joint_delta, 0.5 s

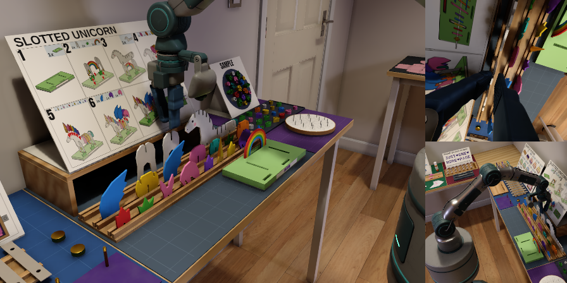R joints 4 51 74 0 53 -83, 708 -43 141, 2 -1 -100, -98 18 -2, 10. Torso joints 209. Base. Camera 245 667 471, 40 -82 -41, -90 -45 0

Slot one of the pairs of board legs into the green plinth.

R497502500504490500500 B500500500
